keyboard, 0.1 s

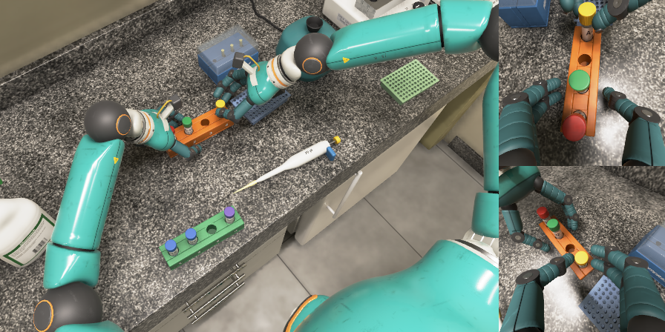R -41 724 520, -72 70 4, 6 1 100, 23, tips 0 -20 143, 12 21 145, -12 21 145. L -118 769 471, 42 81 41, 60 9 -80, 62, tips 0 40 146, 12 -39 146, -12 -39 146. Camera 792, 2 89 46, 100 -2 0

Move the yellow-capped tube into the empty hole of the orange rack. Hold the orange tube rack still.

R> z8 thumb 0 -4 2 index 0 4 1 middle 0 4 1 L> x1 thumb 0 -2 0 index 0 2 0 middle 0 2 0
